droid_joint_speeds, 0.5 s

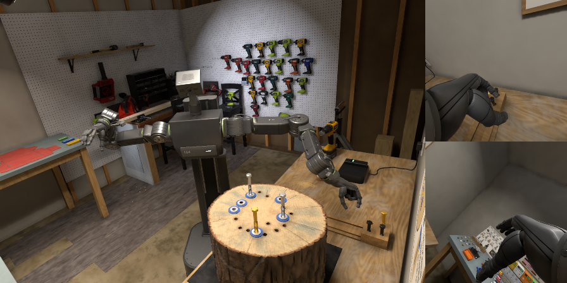R joints 146 102 -101 135 -110 65 -143, 420 -369 1191, 64 0 -77, 77 0 64, 81, tips 13 -10 103, 18 89 104, 3 90 105, -11 90 102, -24 88 86. L joints 105 88 -117 89 45 -66 125, 468 656 892, 46 8 -88, 18 -98 0, 21, tips 12 -16 104, 13 -63 105, 6 -36 62, -9 -34 55, -18 -33 50. Torso joints 648. Base. Camera 1342 313 1566, -91 -17 -38, -13 98 -12

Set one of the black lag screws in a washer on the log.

[0.00, 0.00, 0.00, 0.00, 0.00, 0.00, 0.00, 0.00, 0.000, 0.000, 0.000, 0.000, 0.000, 0.000, 0.000, 0.000, 0.000, 0.000, 0.000, 0.000, 0.000, 0.000, 0.000, -0.34, -0.19, -0.12, -0.52, 0.17, 0.20, 0.43, 0.74, 0.000, 0.000, 0.000, 0.000, 0.000, 0.000, 0.000, 0.000, 0.000, 0.000, 0.000, 0.000, 0.000, 0.000, 0.000, 0.000, 0.000, 0.000, 0.000]
